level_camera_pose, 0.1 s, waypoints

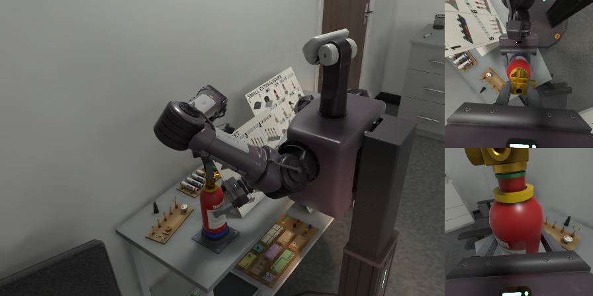R -97 935 1072, -87 34 -34, -36 0 93, 83. L -99 785 1072, 1 100 1, 28 0 -96, 32. Base. Camera 1084, -4 54 84, 100 7 0
R476734518413534466464500593083 L475696518501600501528500404032 B500500500

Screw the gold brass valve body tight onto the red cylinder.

R476734518412535466464500593077 L476696518501600499441500419000
